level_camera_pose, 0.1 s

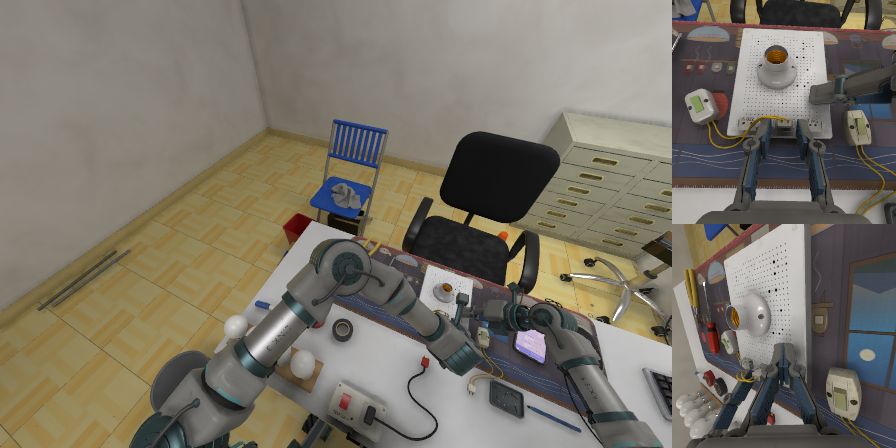R 384 720 310, -44 79 43, 71 59 -37, 0. L 314 711 282, 29 75 60, 90 0 -44, 32. Base. Camera 1477, 0 73 68, 100 0 0
R596680327456579543571559463000 L578678321529575560590500456032 B500500500

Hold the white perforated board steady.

R596681327456579543571559463000 L578676319529576559590499456032
